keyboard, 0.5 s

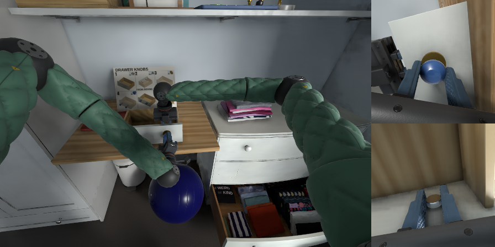R -97 467 600, 0 100 0, 99 0 13, 22. L -90 469 537, -12 -1 99, -44 89 -5, 37. Base. Camera 535, 0 58 81, 100 0 0

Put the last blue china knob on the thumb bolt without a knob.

R> x22 L> s4 k1 j7 x10
